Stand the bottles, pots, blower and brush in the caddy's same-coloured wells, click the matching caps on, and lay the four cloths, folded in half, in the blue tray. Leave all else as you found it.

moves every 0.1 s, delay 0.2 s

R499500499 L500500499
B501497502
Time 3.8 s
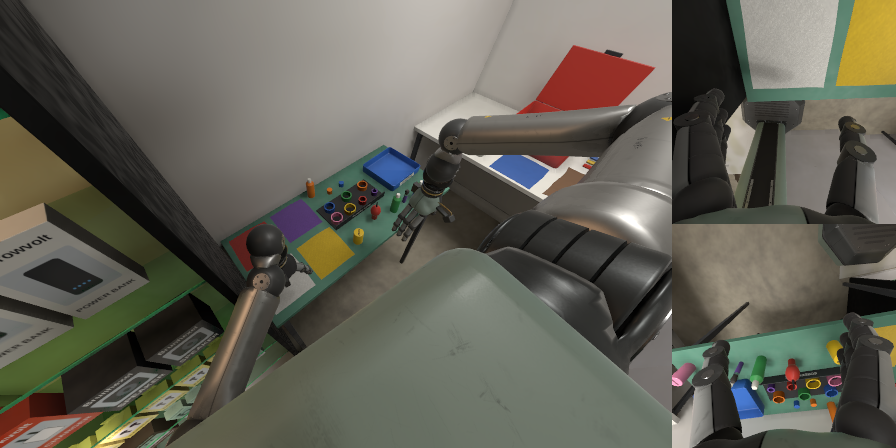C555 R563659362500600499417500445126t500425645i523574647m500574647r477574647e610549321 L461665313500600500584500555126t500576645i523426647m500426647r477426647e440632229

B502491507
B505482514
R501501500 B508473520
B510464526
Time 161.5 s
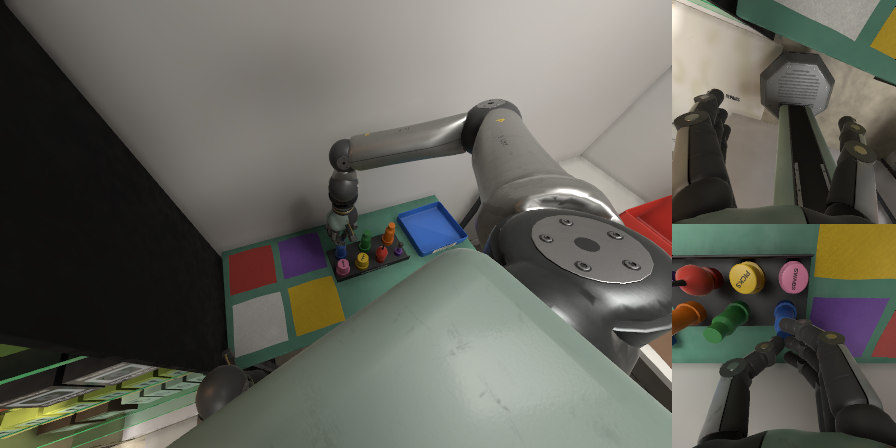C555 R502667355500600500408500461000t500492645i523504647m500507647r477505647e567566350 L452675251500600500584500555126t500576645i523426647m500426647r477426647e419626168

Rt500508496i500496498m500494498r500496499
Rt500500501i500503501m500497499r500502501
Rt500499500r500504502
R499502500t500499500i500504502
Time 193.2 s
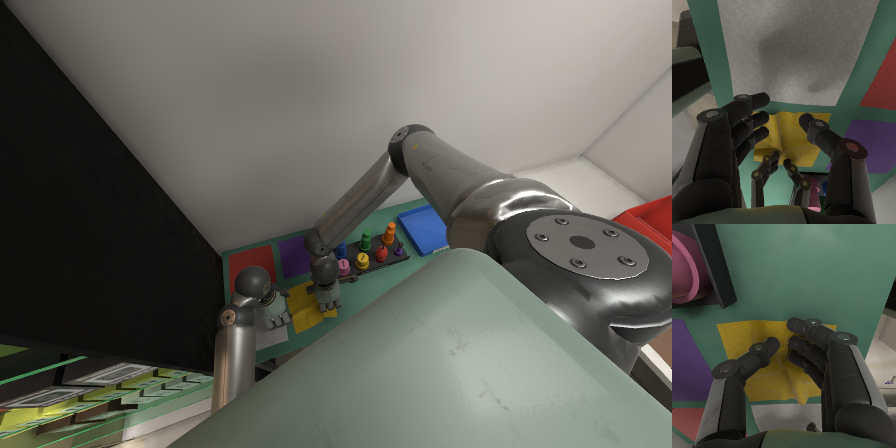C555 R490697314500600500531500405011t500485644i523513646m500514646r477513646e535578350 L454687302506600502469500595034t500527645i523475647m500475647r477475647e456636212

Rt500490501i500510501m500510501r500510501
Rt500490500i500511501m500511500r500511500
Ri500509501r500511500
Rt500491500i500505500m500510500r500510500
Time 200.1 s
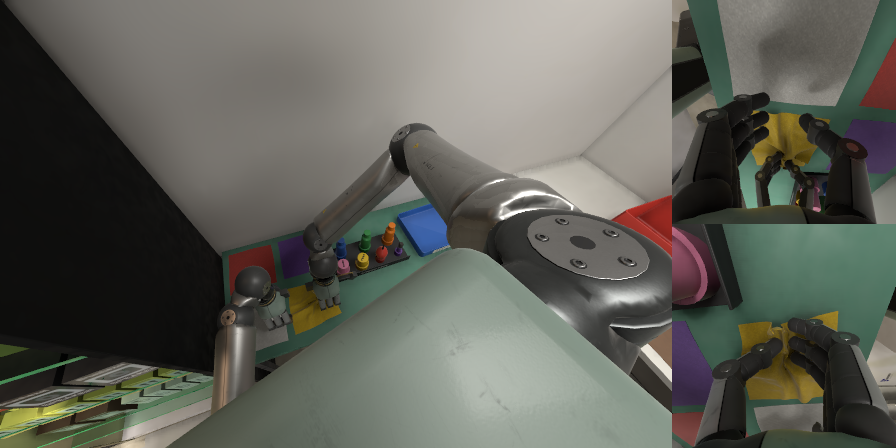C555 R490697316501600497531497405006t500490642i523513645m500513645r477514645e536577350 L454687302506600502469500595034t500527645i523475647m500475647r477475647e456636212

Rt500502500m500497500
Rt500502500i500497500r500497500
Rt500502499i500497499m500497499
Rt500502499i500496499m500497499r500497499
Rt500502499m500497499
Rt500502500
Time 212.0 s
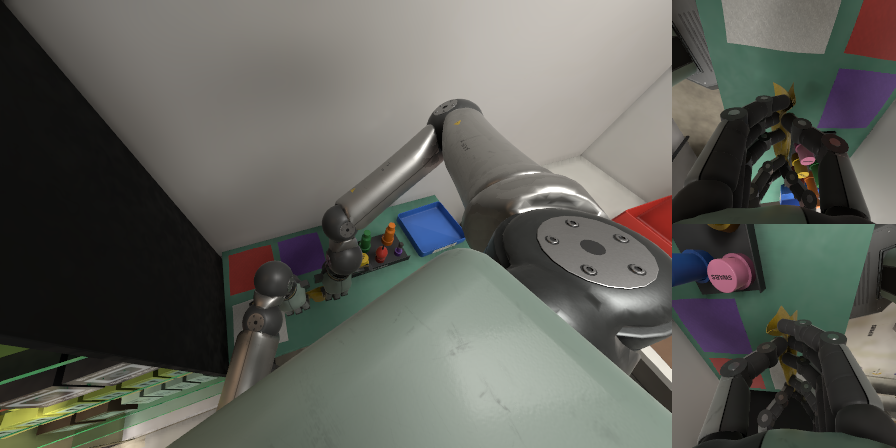C555 R494672315486598510529514405000t500495643i523502645m500511647r477503645e552567352 L469672306505598517468486594000t500506643i523497645m500489647r477496645e449636210

hold
Lt500493497
hold
Lm500510497 B500499500
B499494498
B498485494
Lr500502500 B496476491
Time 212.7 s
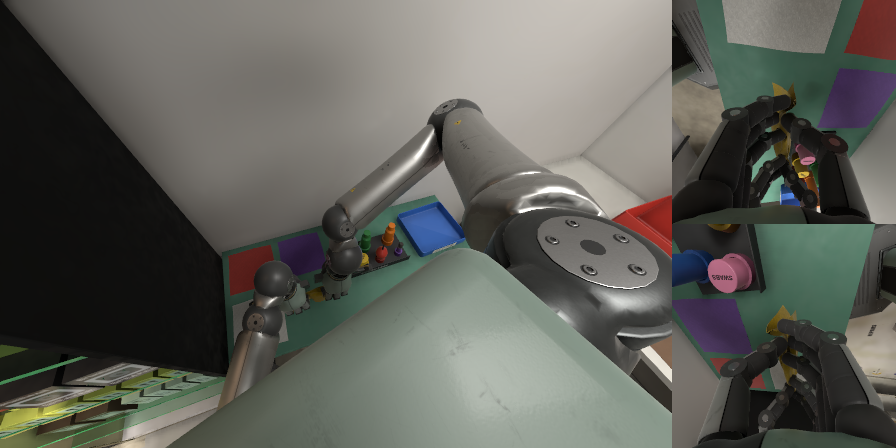C555 R494672315486598510529514405000t500495643i523502645m500511647r477503645e553567352 L469672306505598517468486594000t500506643i523498645m500488647r477496645e449636210

B495469488
Li500501500 B493461486
Lr500501499 B492454483
Lr500501499 B490448480
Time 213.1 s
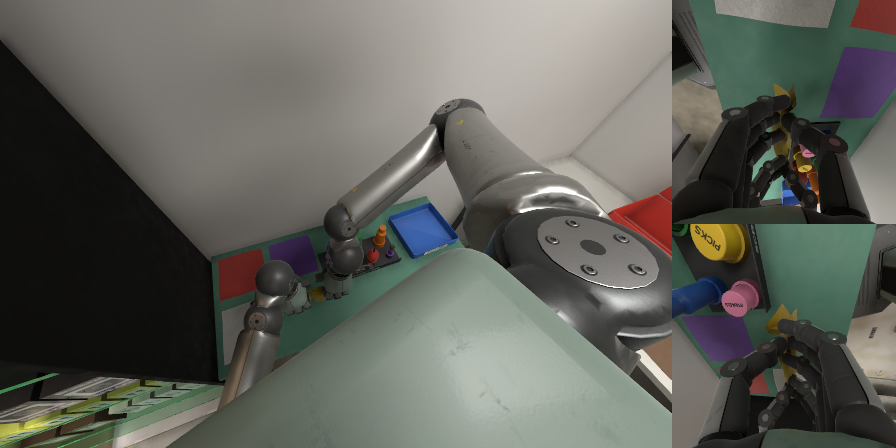C555 R496672315486599510529514405000t500495643i523502645m500511647r477503645e557567352 L471672307506598516468486594000t500506643i523498645m500489648r477497645e452636211

B490444478
B489440477
B489438477
B489436476
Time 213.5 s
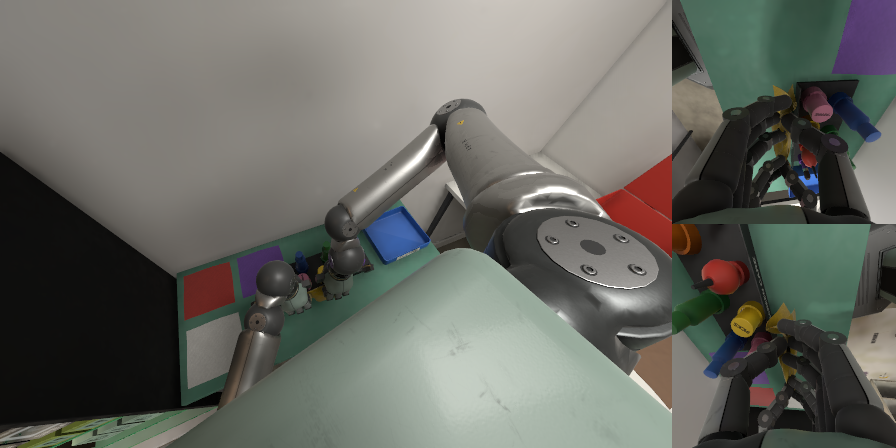C555 R496672315486599510529514405000t500495643i523502645m500511647r477503645e556567352 L471672306506598517468486594000t500506644i523499645m500489648r477498645e451636210

B489436476
L500499499 B488438476
B489439477
B490443479
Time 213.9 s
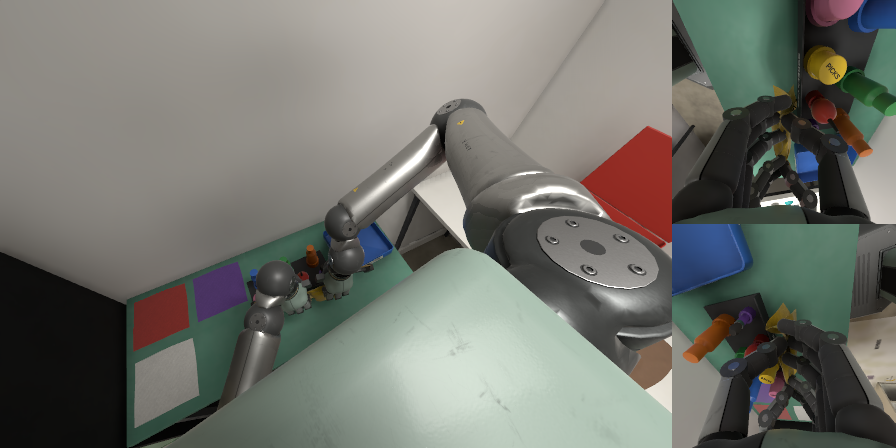C555 R495672314486598510529514405000t500495643i523502645m500511647r477503645e556567351 L471672306506598516468486594000t500506644i523499645m500489648r477498645e450636210

B491448480
B491454482
B493461485
B494468488
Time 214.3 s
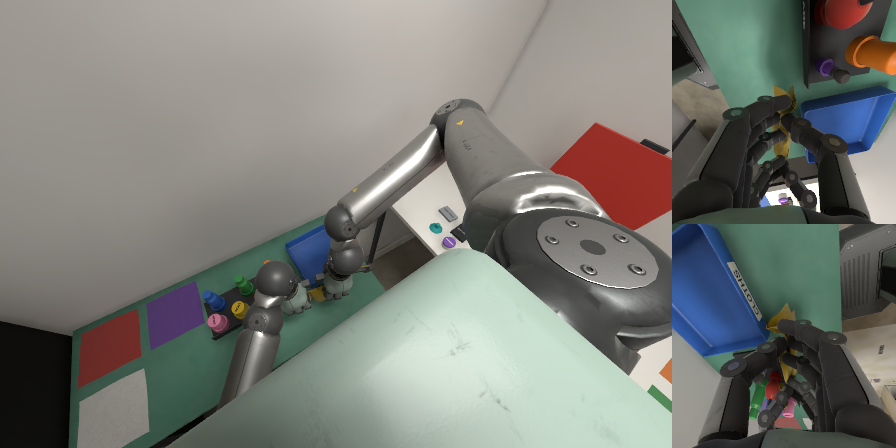C555 R495672314486598510529514405000t500495643i523502645m500511647r477503645e555567351 L470672306505599516468486594000t500506644i523499645m500489648r477498645e449636210

B496476491
B497483494
B499492497
hold
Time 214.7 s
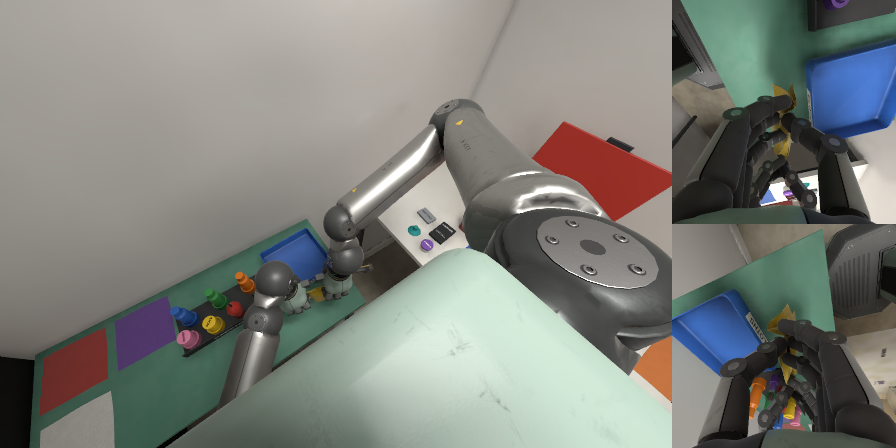C555 R494672314486598510529514405000t500495643i523502645m500511647r477503645e554567351 L470672306505598516468486594000t500506643i523499645m500489648r477498645e449636210

hold
hold
hold
hold
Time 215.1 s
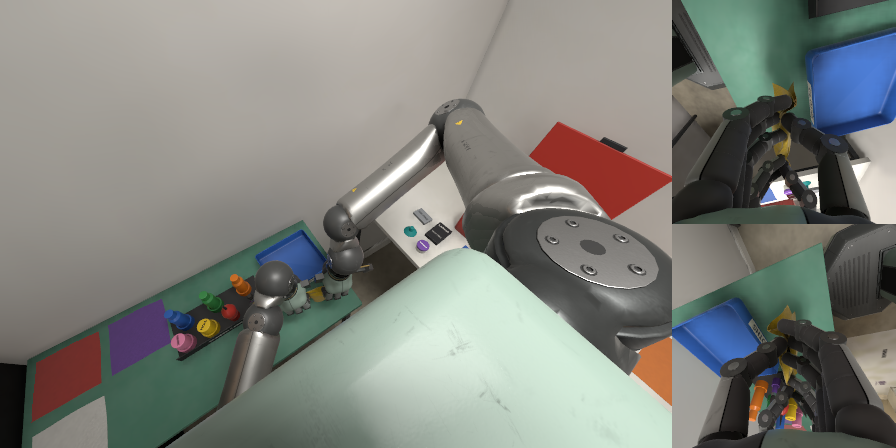C555 R495672314486599510529514405000t500495643i523502645m500511647r477503645e555567352 L470672306506598516468486594000t500506643i523499645m500489648r477498645e450636210

hold
hold
hold
hold
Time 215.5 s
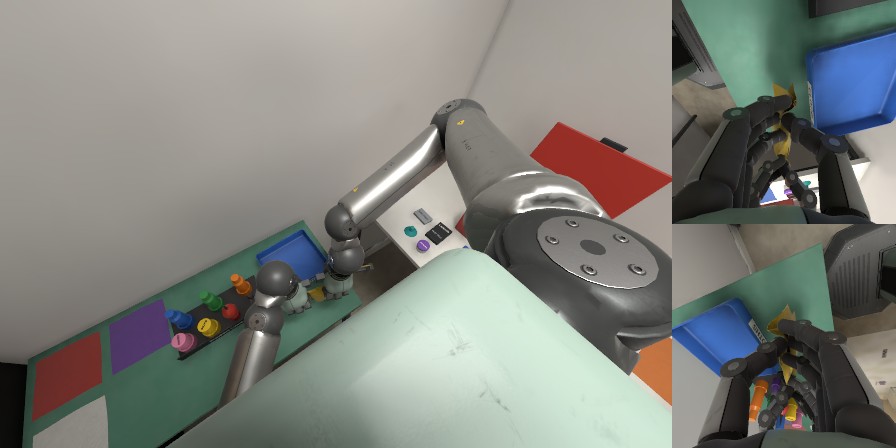C555 R495672315486598510529514405000t500495643i523502645m500511647r477503645e556567352 L471672306505598516468486594000t500506643i523499645m500489648r477498645e450636210

R497498502501499500500 L498498501501499500500
R496496507501497500500 L497497504501497501500
R494495512501495501500 L495495508501495501500
R493494516502494501500 L494493511502493501500
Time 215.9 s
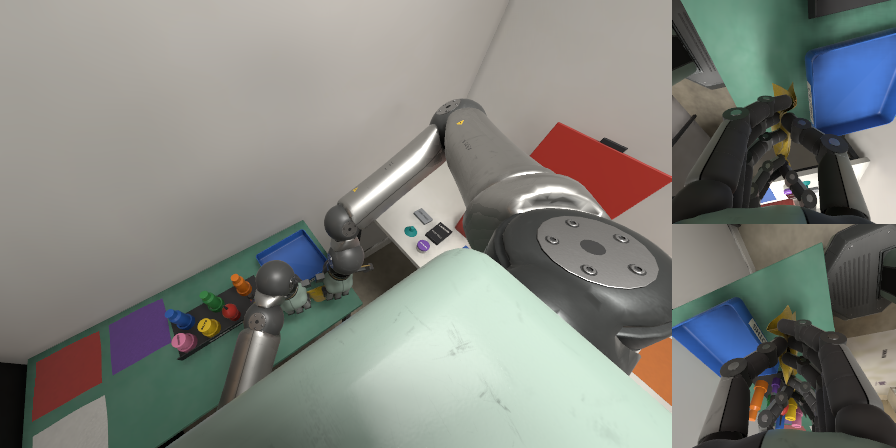C555 R495672315486598510529514405000t500495643i523502645m500511647r477503645e556567352 L471672307506598517468486594000t500506643i523499645m500489648r477498645e450636210

R491492521503493501500 L492492514502492502500
R488491524503492501500 L490491516503491502500
R486492527504492502500 L488491519503491502500
R484493528504493502500 L486493521503492503500
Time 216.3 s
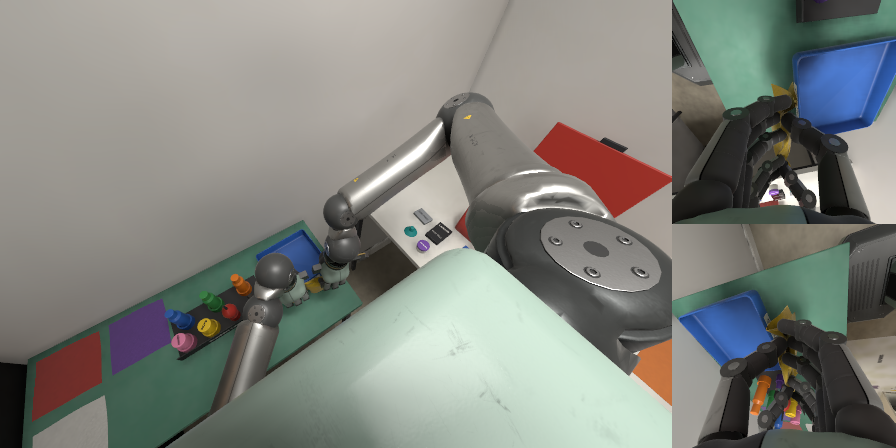C555 R492669323483598511538517409000t500495643i523502645m500511647r477503645e558564352 L468669312501598519459483590000t500506644i523499645m500489648r477498645e446636215

R483495528503494502500e498492501 L484496523502494503500
R481497527502496502500 L483498524502496502500
R481499528502497501500 L482499525502496502500
R480499528502497502500 L481499525502496502500
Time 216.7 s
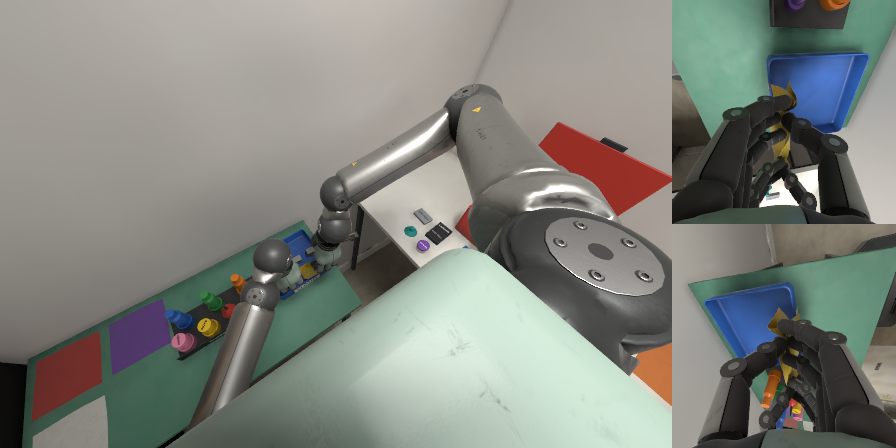C555 R486667334480597514546522414000t500495643i523502645m500511647r477503645e559560352 L463667320496597523450478584000t500506644i523499645m500489648r477498645e442634224

R481499527502497502500 L482499525502497502500
R481499527502497502500 L483499524502497502500
R481499527502497502500 L482500523502497502500
R482500525502498502500e488497502 L482501522502497502500
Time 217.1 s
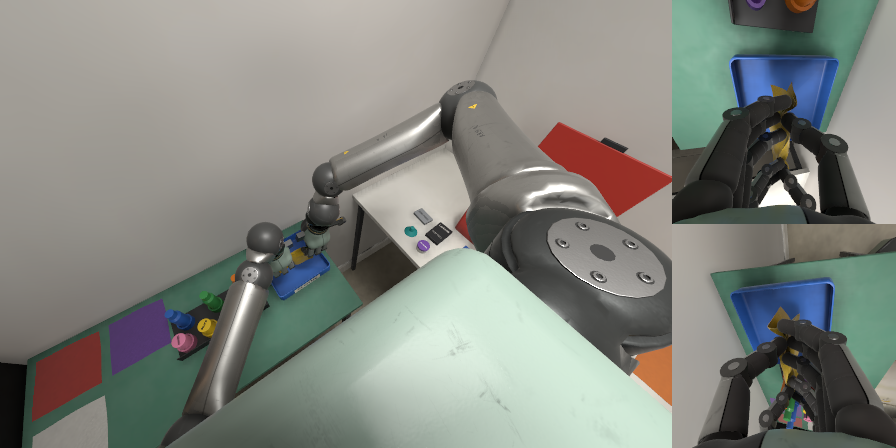C555 R476667348476596515550525417000t500495643i523502645m500511647r477503645e556559352 L454666333491596525446474580000t500506644i523499645m500489648r477498645e440631232

R484503522502499501500e485501501 L485503520502497502500
R487506518502499501500e487505500 L487506517
R489510515 L488509514
R490511513 L489511513501500501500
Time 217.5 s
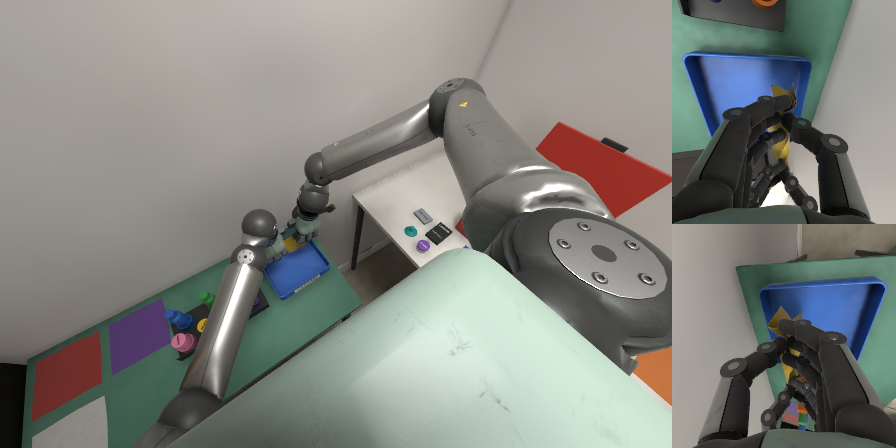C555 R469667359474595517552529420000t500495643i523502645m500511647r477503645e551559353 L447667344487596526443471577000t500506644i523499645m500489648r477498645e438628240

R491511511501500501500 L491511511
R492511509 L492510509
R494508507 L494508506501500500500
R496504504501500500500 L495505504
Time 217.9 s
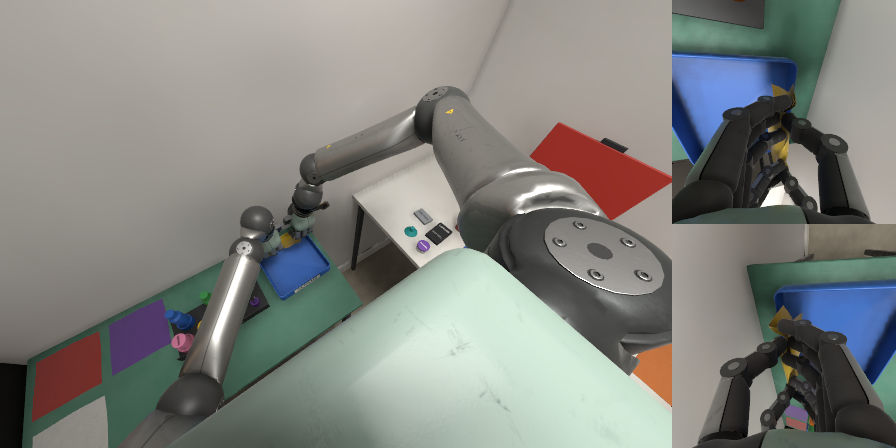C555 R464673366473595518553530421000t500495643i523502645m500511647r477503645e547563353 L442672350486595527443470577000t500506644i523499645m500489648r477498645e438625244

R498501501 L497502501
hold
hold
hold
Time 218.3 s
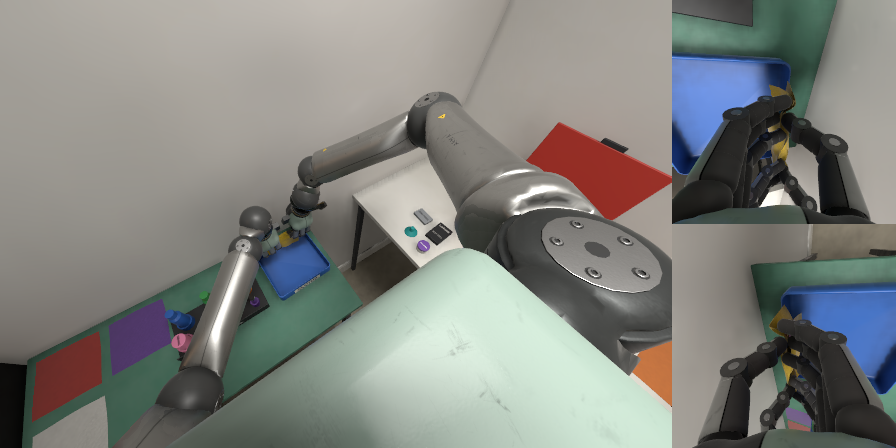C555 R462675368472594518553531421000t500495643i523502645m500511647r477503645e544564352 L441675353486595528443469576000t500506644i523499645m500489648r477498645e438624246

hold
R500499498 L500499498
R501498497 L501498497
hold
L500498498
hold
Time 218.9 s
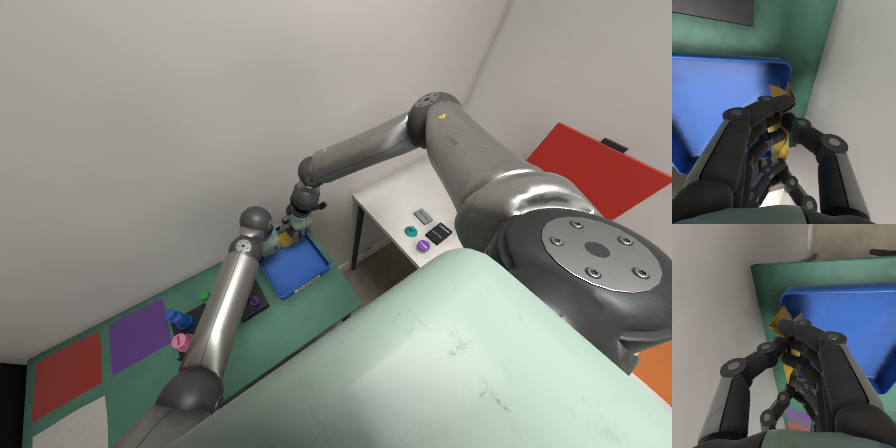C555 R462675368472594518553531421000t500495643i523502645m500511647r477503645e545564352 L441675352486595528443469576000t500506644i523499645m500489648r477498645e438624246

hold
hold
hold
R500502498 L499503498
R500506497 L499507497
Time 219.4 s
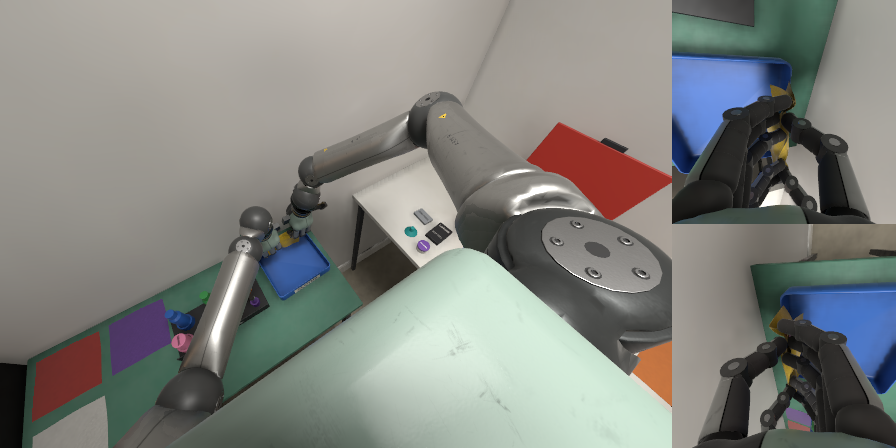C555 R462675368472594518553531421000t500495643i523502645m500511647r477503645e545564352 L441675352486595528443469576000t500506644i523499645m500489648r477498645e438624246

R500509497 L500509496
R501510497 L500509495
R502509496 L501509494
R503508494500500499500 L502509494
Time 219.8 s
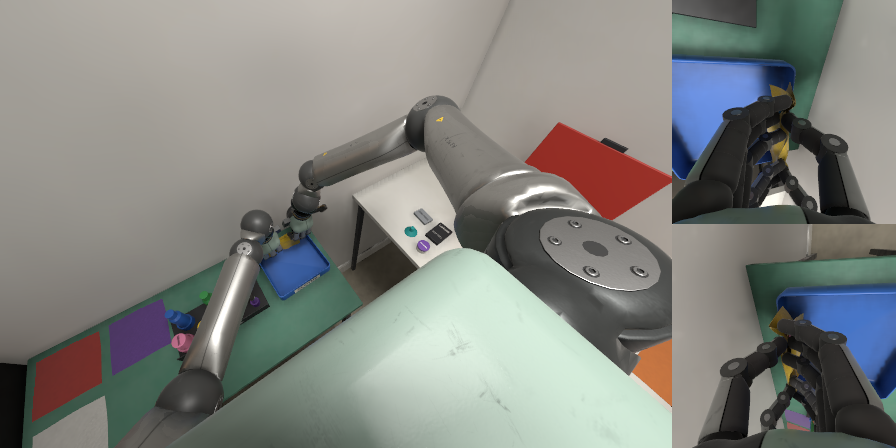C555 R462678367472594518553531421000t500495643i523502645m500511647r477503645e544566352 L441678352486595528443469576000t500506644i523499645m500489648r477498645e437625245

R504506492 L504507493499500499500
R505505491499500499500 L505505491
R506504491499500498500 L506504490499500499500
R506504491 L505504491499500499500
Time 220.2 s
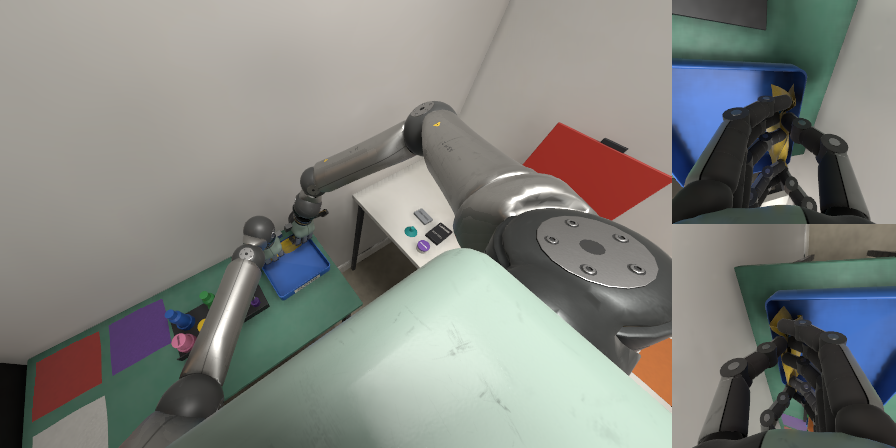C555 R464682365473595518553530421000t500495643i523502645m500511647r477503645e544568352 L442682349487595527443471577000t500506644i523499645m500489648r477497645e438626243

R505505491499500498500 L505505491499500499500
R506505492 L505505491499500499500e507503497
R505505492499500499500 L505505491498500499500
R506505491499500499500 L505505491
